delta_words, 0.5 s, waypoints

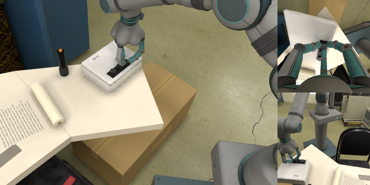R 23 746 765, 0 100 0, 56 0 -83, 21, tips 0 -21 179, 19 11 179, -16 10 178. Camera 843, 8 78 62, 99 -10 0

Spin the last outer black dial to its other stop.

R down 1 tipaway 0 close 17t500510498i490494497m509494497
